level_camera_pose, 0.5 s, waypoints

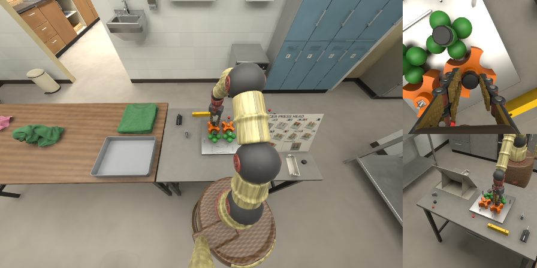R 100 815 638, 0 100 0, -90 0 44, 33. Base. Camera 1739, 0 84 55, 100 0 0
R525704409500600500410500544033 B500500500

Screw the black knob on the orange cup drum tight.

R525704410500600500414500551020
